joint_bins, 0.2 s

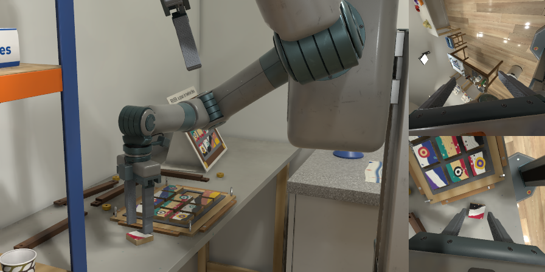R joints 54 25 -77 110 58 -97 24, 495 -66 44, 0 0 -100, -82 58 0, 64. L joints 157 16 -134 132 150 -99 75, 273 262 518, -41 65 -64, -1 -70 -71, 128. Torso joints 875. Base. Camera 35 999 539, 26 -94 -23, -96 -27 1

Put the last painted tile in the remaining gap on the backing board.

127 128 127 127 127 129 127 128 128 128 128 128 128 128 128 255 128 128 128 128
